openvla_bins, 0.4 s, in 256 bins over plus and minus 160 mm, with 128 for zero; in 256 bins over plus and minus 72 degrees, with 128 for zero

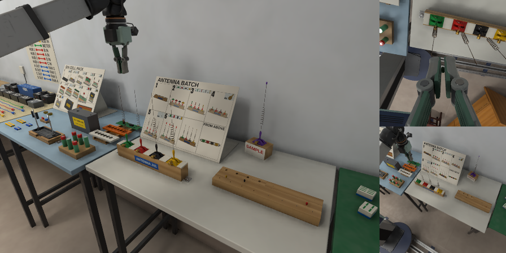R -232 -199 767, 2 91 41, 94 11 -31, 4. Base. Camera 476, -2 -91 -41

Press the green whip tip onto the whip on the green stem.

123 147 137 128 128 128 0 128 128 128
